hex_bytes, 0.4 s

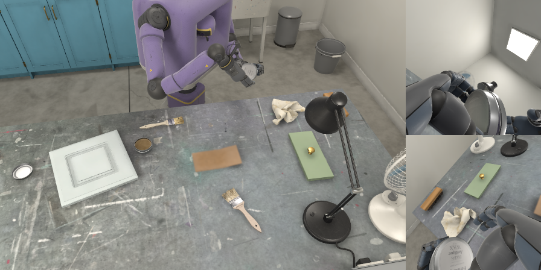R 181 862 1185, 42 54 73, 45 57 -68, 83, tips 17 -16 101, 26 97 103, 7 97 103. L 210 900 1244, -31 -29 -91, -94 21 26, 70, tips 17 6 106, 26 -80 107, 7 -80 107. Camera 2010, 0 73 69, 100 1 0

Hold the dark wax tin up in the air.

8048057F18008008000008008008008008008008008008007E87D783F82978F7F556D800800800800800800800800800
